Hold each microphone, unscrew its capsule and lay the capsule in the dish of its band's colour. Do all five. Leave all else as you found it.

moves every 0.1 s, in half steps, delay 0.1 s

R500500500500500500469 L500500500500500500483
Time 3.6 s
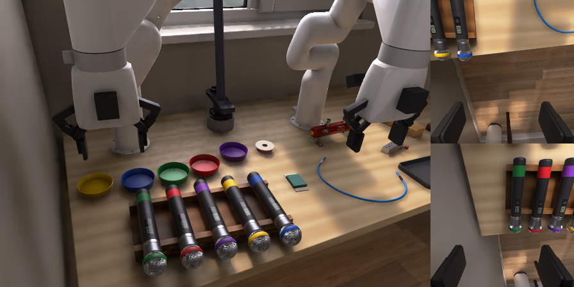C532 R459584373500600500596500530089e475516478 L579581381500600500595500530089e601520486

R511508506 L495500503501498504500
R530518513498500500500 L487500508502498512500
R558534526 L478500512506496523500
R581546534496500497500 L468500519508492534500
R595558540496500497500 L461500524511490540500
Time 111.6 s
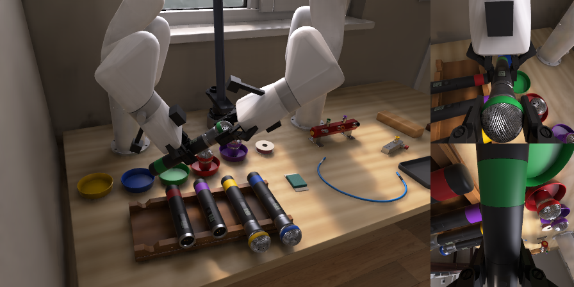C532 R490615421556581516495484599035e459514505 L508598419420560506490477597046e589511503

L500500500601424493500
L500500500601424493500
L500502498601424493500
L500502498601424493500
L500502498603422491500
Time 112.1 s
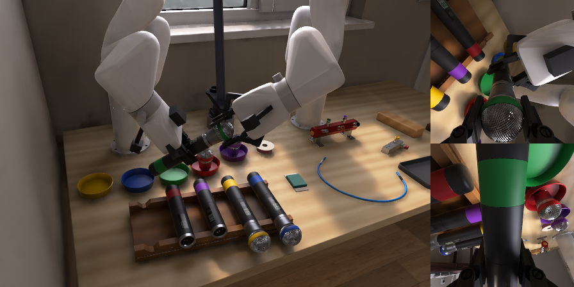C532 R490615421556581516495484599035e459514505 L508598419420559506443420521046e589511503

L500500498601424491500
L502500500601424491500
L502502500601424491500
L502502500603422491500
L500502498603424491500
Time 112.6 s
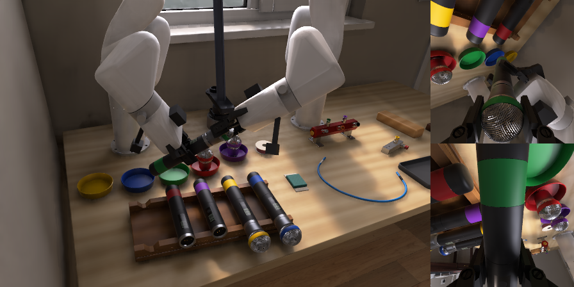C532 R490615421556581516495484599035e459514505 L509598419420559506460453421046e588511503

L502500498603424493500
L502500498603424493500
L502500500601424493500
L502500500603424491500
L504498499603424491500
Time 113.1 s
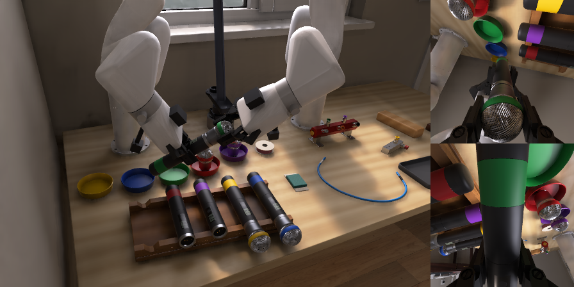C532 R490615421556582516495484599035e459514505 L509598419419559505523539411046e588511504

L504498499601426493500
L504498499601426493500
L504498499580440493500
L504498499543468497500
hold
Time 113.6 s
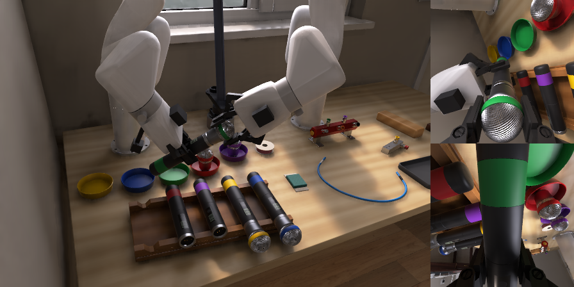C532 R490614421556581516494484599035e459514505 L509597419420559505559580489046e588511504

hold
hold
L502500500494504499511
L498502500484512499500
L498502500451536502500
L496502501420560505500
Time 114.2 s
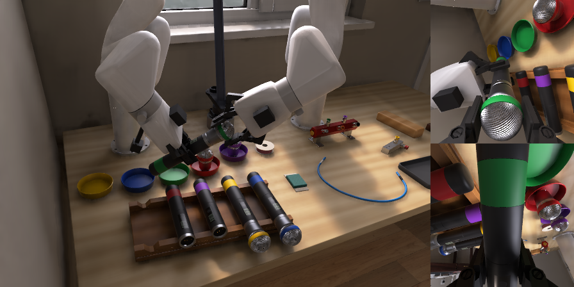C532 R490614421556581516495484599035e459514505 L509598419420560505559580487052e588511504

L498500502401574508500
L500500500399576507500
L500500500397576507500
L500498498397574507500
L498498502399576507500
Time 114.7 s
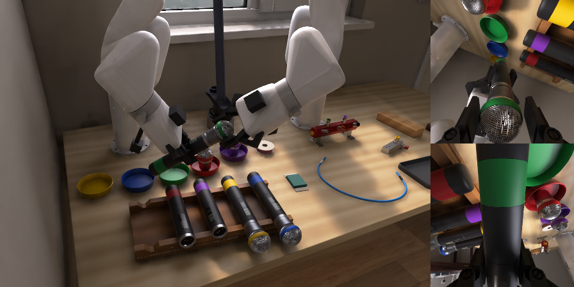C532 R490614421556581516495484599035e459514505 L509598419420560505521536409057e588511504

L500500500397576507500
L500500500397576507500
L500500500399574507500
L500498500397576507500
L500500500399574507500
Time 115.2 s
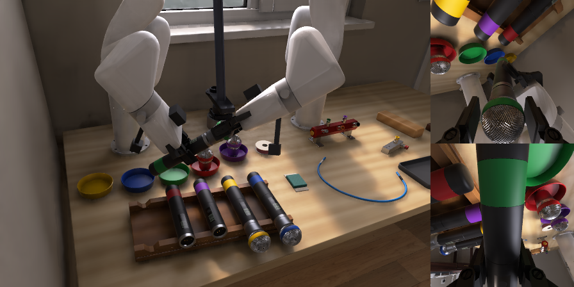C532 R490614421556581516495484599035e459514505 L509598419420559505459451423057e588511503

L500500500399574507500
L500500500397576507500
L500500502397576507500
L500500500397576507500
L502500500399574507500
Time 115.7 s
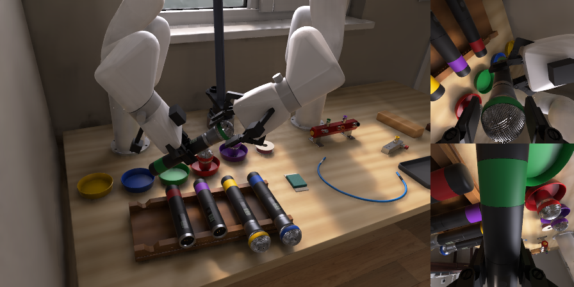C532 R490614421556581516495484599035e459514505 L509598419420559505443421524057e589511503

L500500500397576507500
L500500500397576507500
L500500498397576507500
L500500500399574507500
L498500502399574507500
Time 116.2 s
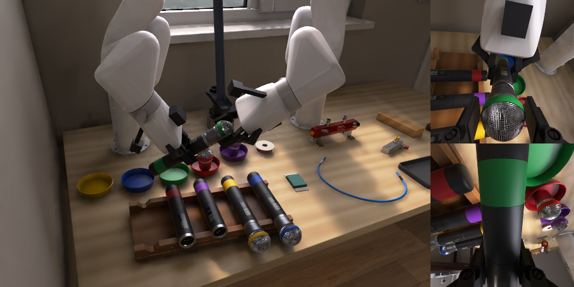C532 R490614421556581516495484599035e459514505 L509598419420559505492480598057e590511503

L500502500397576507500
L502500498404570506500
L500500500437546504500
hold
hold
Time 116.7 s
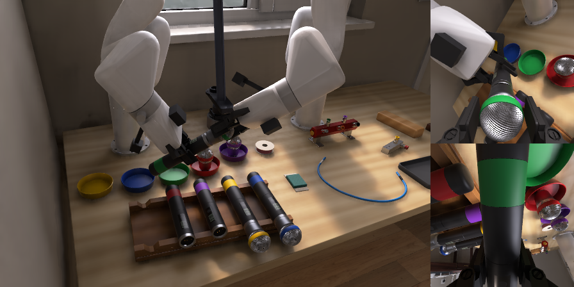C532 R490614421556581516495484599035e459514505 L509598419420559505545555570057e590511503

hold
L500500500504496499460
L500500500514490498460
L500500502547466498460
L500500500580440495500
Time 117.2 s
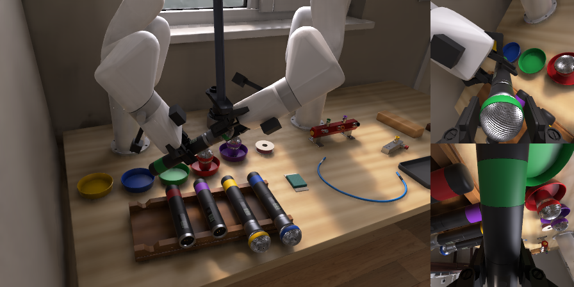C532 R490614421556581516495484599035e459514505 L509598419420560505544553573057e590511503

L500500500598426494460
L500500500601426493460
L500500500603424493490
L500500500603424493490
L500500500603424493490
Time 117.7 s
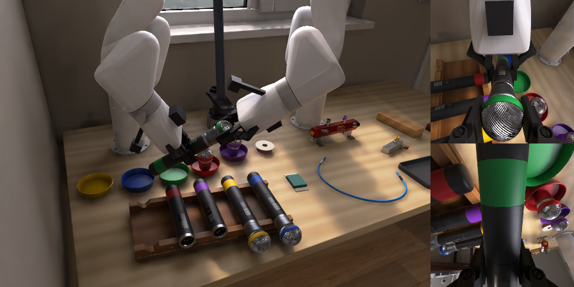C532 R490614421556581516495484599035e459514505 L509598419420560506490478597047e590511503

L500500498601424493500
L500500498601424493500
L500500498601422493500
L500500498601422493500
L500502498601424493500
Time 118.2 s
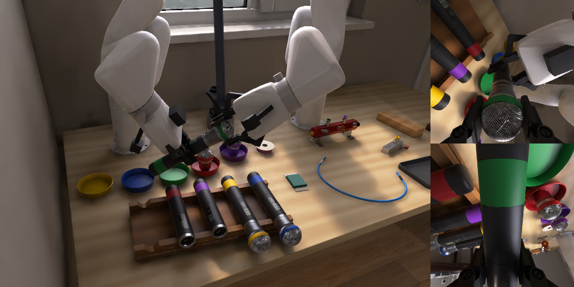C532 R490615421556581516495484599035e459514505 L509598419420559506443420520046e589511503

L500502498603424491500
L502502498603424491500
L502502498601424493500
L502502498603422493500
L502502498603424491500
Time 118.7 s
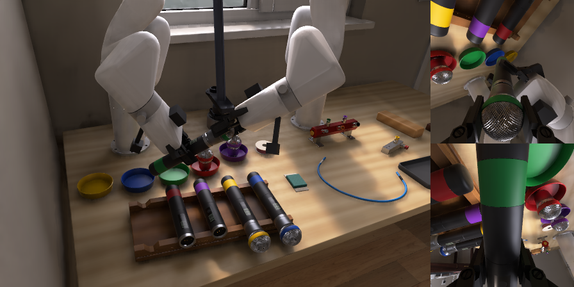C532 R490615421556582516495484599035e459514505 L509597419420559506460453421046e589511503

L502500498603424491500
L502500498603424493500
L504500501601424493500
L504500501601424493500
L504500499601424493500
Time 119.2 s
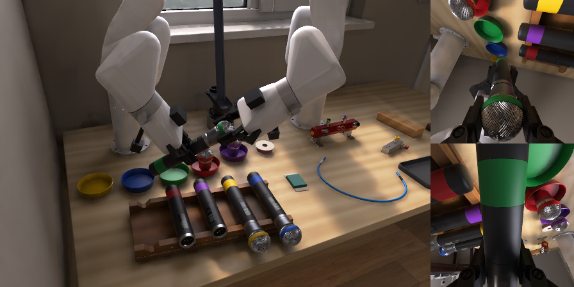C532 R490615421555582516495484599035e459514505 L509597419420559506523539411046e588511504

L504500499601426493500
L504498499595430492500
L504498499562454494500
hold
L504500501504496499500
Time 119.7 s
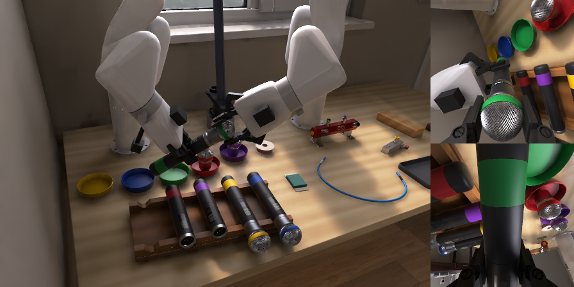C532 R490614421556581516494485599035e459514505 L509597419420559505559580489046e588511504

hold
hold
L500502500494504499511
L498502500484512499500
L498502500453536502500
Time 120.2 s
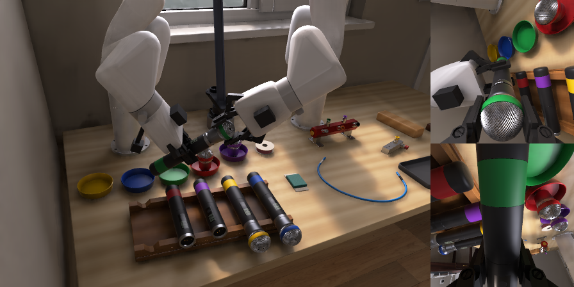C532 R490614421556581516494485599035e459514505 L509597419420559505559580491046e588511504

L498500502420560505500
L498500502401572508500
L500500502397576507500
L502500498397576507500
L500498500397576507500
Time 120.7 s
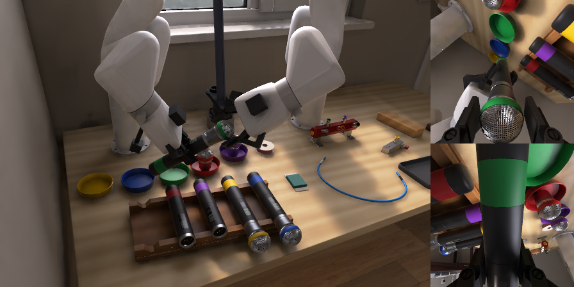C532 R490614421556581516495484599035e459514505 L509598419420559505533552421058e588511504

L498500502399576507500
L498500500399574507500
L500500498397574507500
L500500500397574507500
L500500502397576507500
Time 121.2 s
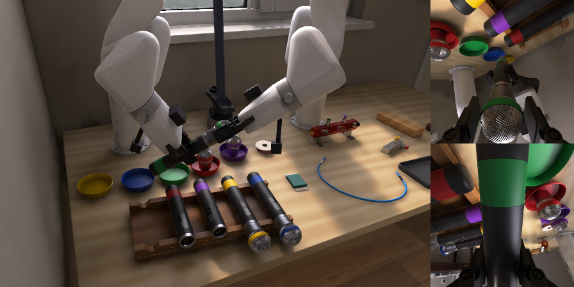C532 R490614421556581516495484599035e459514505 L509598419420559505470467411058e589511503

L500500500400576505500
L502500498400574505500
L498500502397576507500
L500500500397576507500
L500500500399576507500
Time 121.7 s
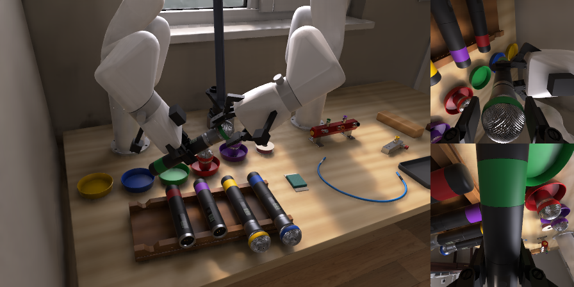C532 R490614421556581516495484599035e459514505 L509598419420560505440420502058e589511503

L502500498399576507500
L500500500399574507500
L498500502397576507500
L500500500397576507500
L502500498399574507500
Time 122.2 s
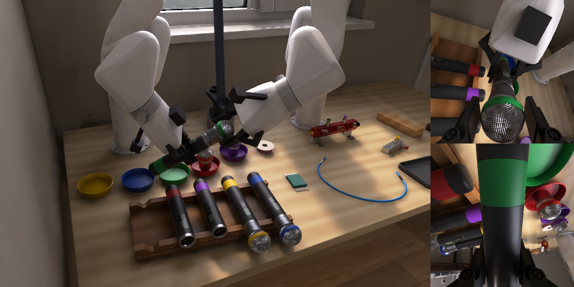C532 R490614421556581516495484599035e459514505 L509598419420559505479464591058e590511503

L500500500399574507500
L500500502399574507500
L500500500404572506500e495500503
L500500500439546504500
L498500500475518502500
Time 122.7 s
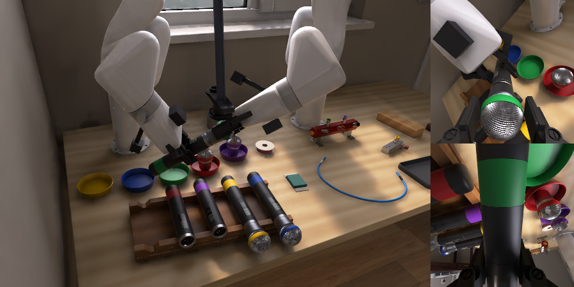C532 R490614421556581516495484599035e459514505 L509598419420559505540547578058e590511503

L502500498496502499500
hold
hold
L500500500504496501460
L500500500514488498460
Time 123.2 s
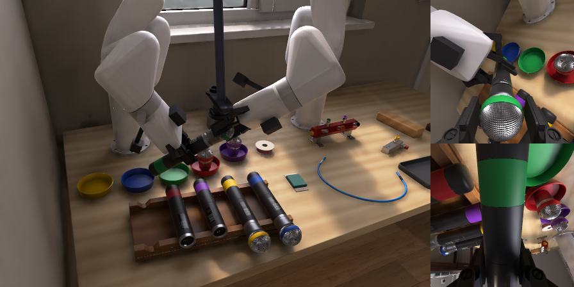C532 R490614421556581516495484599035e459514505 L509598419420560505546556569058e590511503

L500500500547466498460
L500500500580442495500
L500500500596430494460
L500500500599426492490
L500500500601426493490
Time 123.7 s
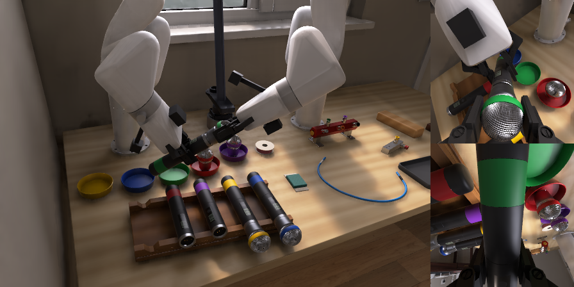C532 R490615421556581516495484599035e459514505 L509598419420559505517514598047e589511503

L500500500601424493490
L500500500601424493500
L500500500601424493500
L500500498601426493500
L500502498599424492500
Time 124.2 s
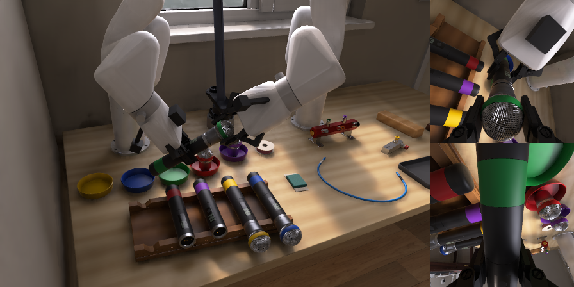C532 R490614421556581516495484599035e459514505 L509597419420560506457436563047e589511504

L500500498599424492500
L502502498599424492500
L502502498601424493500
L502502498599426492500
L500500498601426493500
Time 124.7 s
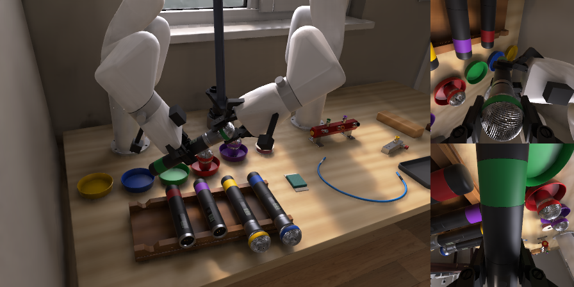C532 R490615421556581516495484599035e459514505 L509597419420559506444428459047e589511504

L500500498599426492500
L502500498599426492500
L502500500601424493500
L502502498601424493500
L504500499601426493500
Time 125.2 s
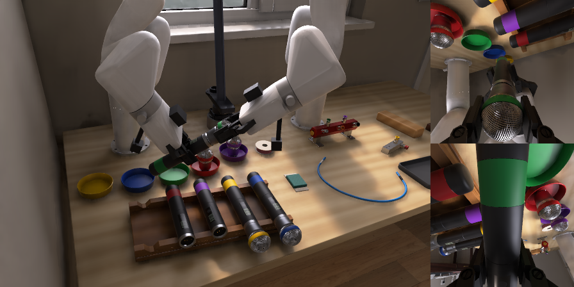C532 R490615421556582516495484599035e459514505 L509597419420559505493499400047e588511504

L504500499599426492500
L506498499601426493500
L506496501601426493500
L506496499592432493500
L500494502560456496500
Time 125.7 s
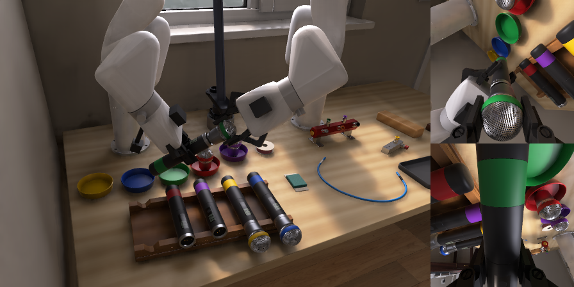C532 R490614421556581516495484599035e459514505 L511597419420559505550572451047e588511504

L500498500525484498500
hold
L500500500500500500500
hold
hold
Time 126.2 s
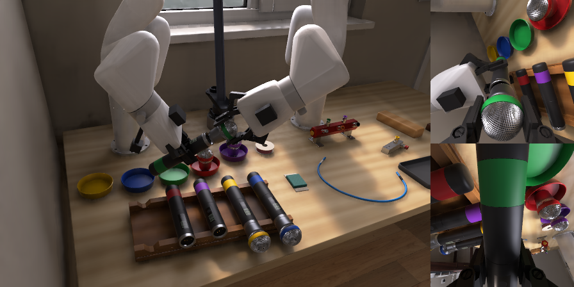C532 R490614421556581516495484599035e459514505 L511597419420560505558580482047e588510505

R485506493503504505500 L510490504496504497500
R472512485507510509500 L517482507489508494500
R464510472511526518500e514498480 L511486510472518485500
R466504462516538527500e521502483 L491504519460528475500
R468500452519544534500e522502477 L469516527453536468500
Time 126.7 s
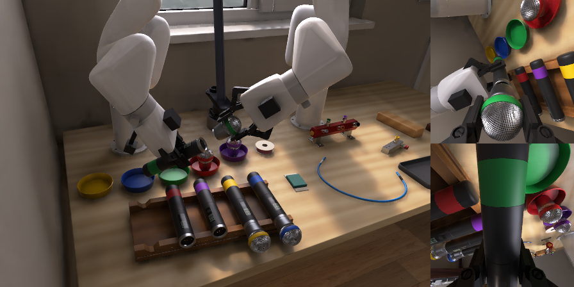C532 R485616418553584515504480598035e459513502 L513594420423564504560575472047e589509508

R469498446519546534500 L459524528453540466500
R470496438515546533500 L448534532457542464500
R472496438511546530500 L440538532459542465500
R474498439509546530500 L434542533463546465500
R476498437507548530500 L429546535465548466500
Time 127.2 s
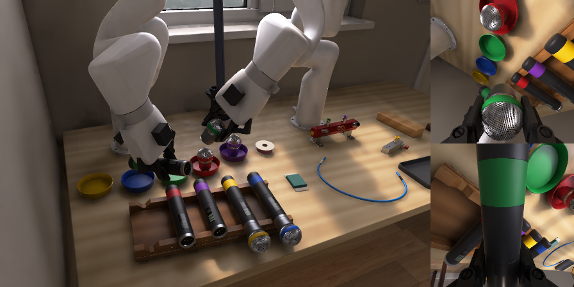C532 R477616404533594511548473583035e463512493 L503601427445584499559538429047e585509511

R478502437505548529500e514500454 L432550533469548466500
R480506440503548529500e518504454 L432548533471548465500
R481512446501548529500e523508457 L438548530474550463500
R484518451499548528500e533514461 L443546527478552464500
R487528457498544526500e544522465 L452544522482552462500
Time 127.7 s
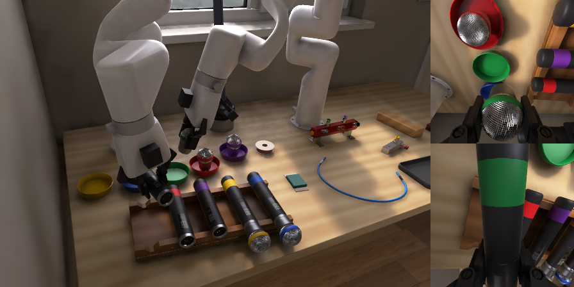C532 R472617389513599507583486554035e466512482 L486613435472596494528502404047e575514503

R490534466496538522500 L463540516486548463500
R491540478498524514500 L476532512491536472500
R496538489 L487524506494522485500
R497524495 L494512501497510493500
R500508500498500500500
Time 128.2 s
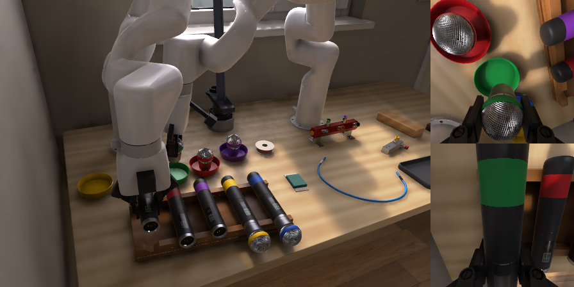C532 R469626381499600504596500529035e475517473 L478623439494599489490489401047e564521497

hold
hold
hold
R500512500502500500500 L502512500
R498526500 L502524502
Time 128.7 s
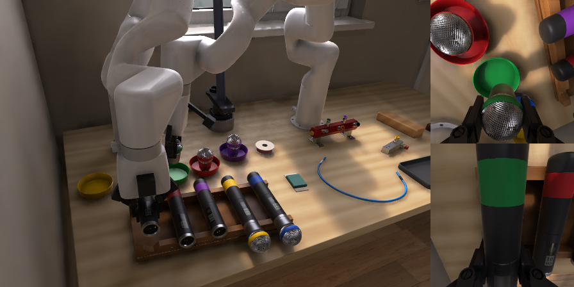C532 R469627381499600503596500529035e476517473 L477623439495599489489488401047e563521497

R498540502 L501542504
R498546500 L500546502
R500542500 L500546502
R500532500500502500500 L502536500
R500520500 L498524502
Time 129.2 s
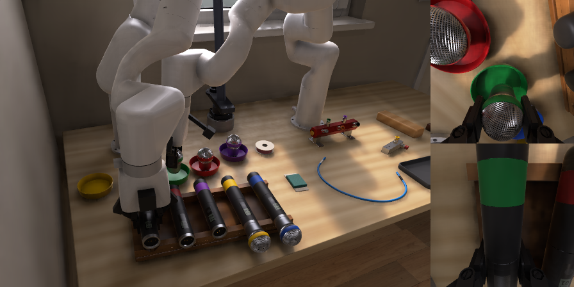C532 R469637381499600504596500529035e479520468 L478633439495599489489489401047e560524495

R500512502 L500514502
R500504500 L500508500
hold
hold
hold
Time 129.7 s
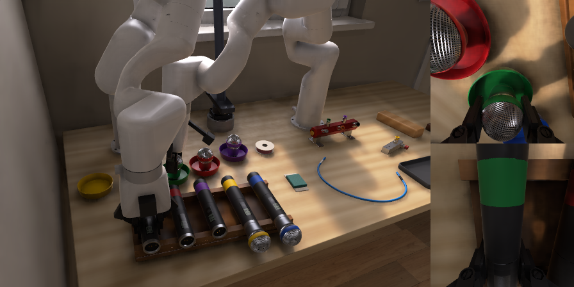C532 R469639381499600504596500529035e480521467 L477636440495599489489488401047e559525494

R498502500500500500523 L500500500500500500525
hold
hold
R502500500
hold
hold
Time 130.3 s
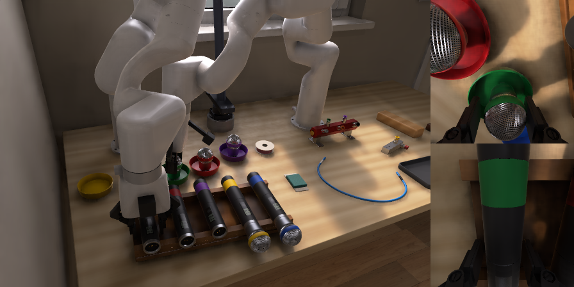C532 R469640381499600504596500528055e480521467 L477636440495599489489488401060e559525494

hold
hold
L500500498
L497500493
R500486500 L499486492
R500460502e479482519 L505462495
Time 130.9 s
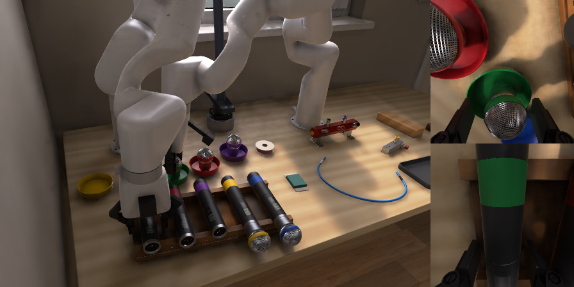C532 R469640381499600504596500529058e480521467 L477636439495599489489488401072e559526494

R503424505500500498500 L520432491500506500500
R508396512505500497500 L543414483500520498500
R512394514509498495500 L564420472499546494500
R511412516514498490500 L564436468500580490500
R511434520516496489500 L557464473500606486500
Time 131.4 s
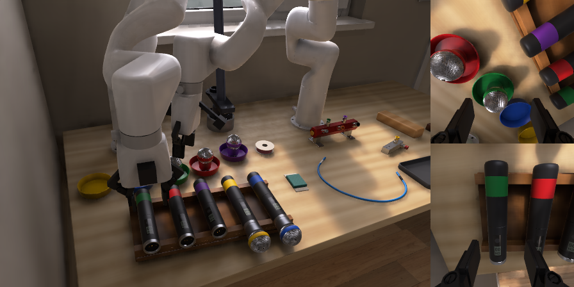C532 R471619384501600507596497529058e472515476 L486619434495599488467487406072e568518498

R513444520518496487500 L558474467500614486500
R515448521519496485500 L561476464500616488500
R515452521519496485500 L563484464502616488500
R516452523519496485500 L563490462502616490500
R518456525519496485500 L564492460502614490500
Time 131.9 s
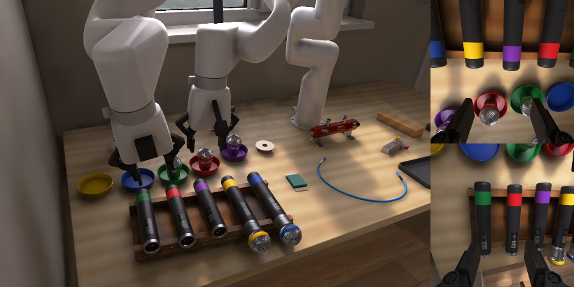C532 R474605389513597521593481531058e465512477 L501613426497600493402495479072e577515498

R516456525517496485500 L565496460501614492500
R518458525517496485500 L564500460501614492500
R520458528517496485500 L564504458501616492500
R519460530517496485500 L562508460503614492500
R523462530517496485500 L562508460503614494500
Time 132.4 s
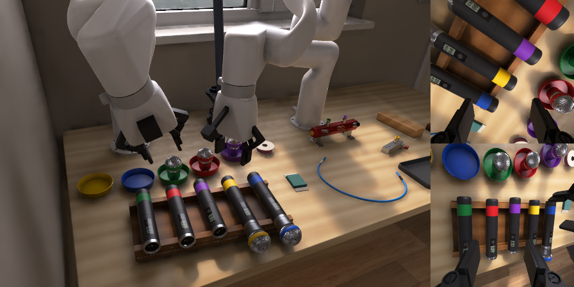C532 R478595395524591534589465530058e460510476 L517613416499600496431502572072e584515495

R519464530517498485500 L559512463503614496500
R519464532517496483500 L554516467503616496500
R523464532517496483500 L552518466505616497500
R523464532517496483500 L546520469505616497500
R523466534517498485500 L541522472504616499500
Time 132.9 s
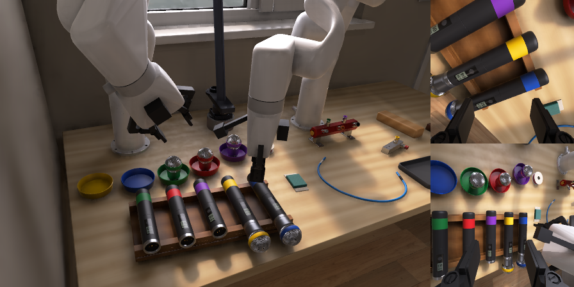C532 R484585403535581547582449526058e456508476 L532616407500600500525500597072e591518489

R523466534517498485500 L534524477504616499500
R523466534515498484500 L532528481504614499500
R523466534513496484500 L523530486504596501500
R521470532510498489500 L515528492504562501500
R514478523 L507520497502532500500
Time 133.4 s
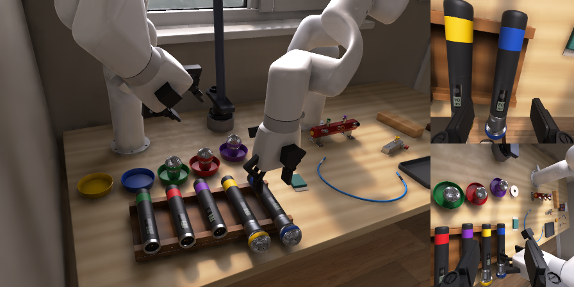C532 R489577412543570557574436522058e455508477 L540623402501600502593498538072e598523481

L502512498
hold
L500500500500500500500
hold
hold
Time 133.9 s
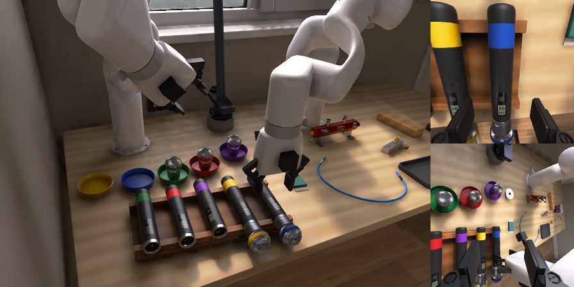C532 R491575414544568558573435520058e457509479 L540625402502600503596498529072e599525480

R500500500 L500520502500500498486
L500540502
L499562504
L502562498
L499554504
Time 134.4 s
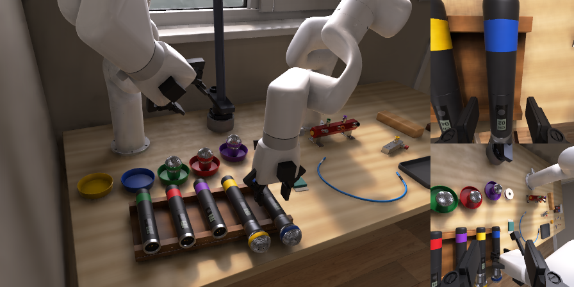C532 R491575414544568558573435520058e457509479 L540633402502600503596497529058e598527477

L502534502
L498514498
hold
hold
hold
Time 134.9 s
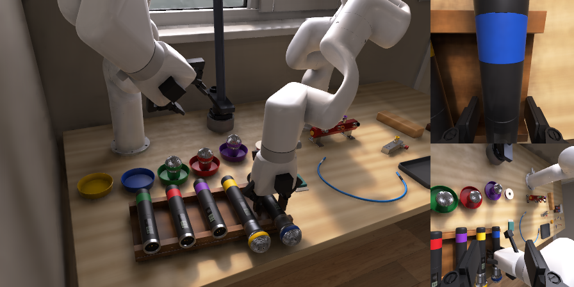C532 R491575414544568558573435520058e457509479 L540640402503600503596497529058e598530474

L500498500
hold
R500500500500500500514 L500500500500500500460
L500500500500500500460
L500500500500500500460
L500500500500500500460
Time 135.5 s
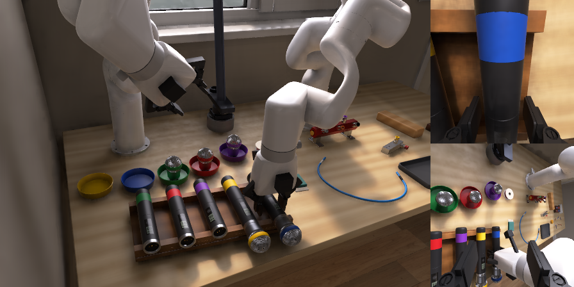C532 R491575414544568558573435520067e457509479 L540640402502600503596497529051e598530474

L500500500500500500460
L500500500500500500461
hold
hold
L500496500
